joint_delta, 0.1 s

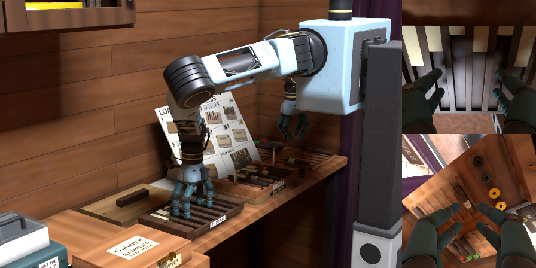R joints 76 80 -103 130 67 -76 -4, 334 -310 117, 0 -10 -99, 52 85 -9, 24, tips 19 -20 131, 19 20 131, -19 20 131, -19 -20 131. L joints 77 70 -118 120 -117 59 -31, 333 282 35, -1 0 -100, -1 -100 0, 86, tips 19 51 131, 19 -51 131, -19 -51 131, -19 51 131. Torso joints 864. Base. Camera -542 1417 617, 58 -78 -25, -80 -60 -1

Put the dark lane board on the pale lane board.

R500501500501500500500501t500500500i500500500m500500500r500499500 L486490497486488485507501t500500500i500500500m500500500r500500500 B500500500
